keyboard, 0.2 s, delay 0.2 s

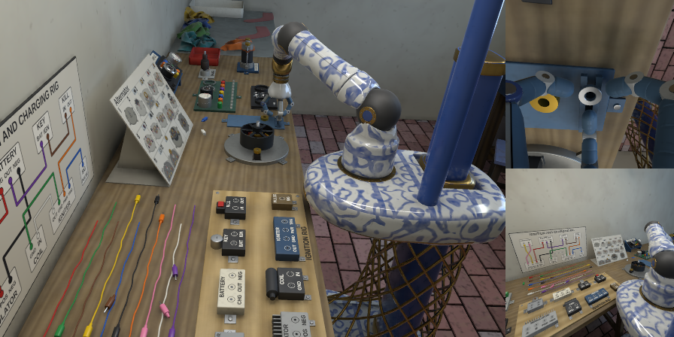R 136 728 1602, 0 100 0, 90 0 -43, 38, tips 0 -27 132, 24 13 132, -24 13 133. Base. Camera 743, 3 52 86, 100 -5 0

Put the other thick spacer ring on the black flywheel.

> x9 thumb 0 7 0 index -6 -2 0 middle 6 -3 0
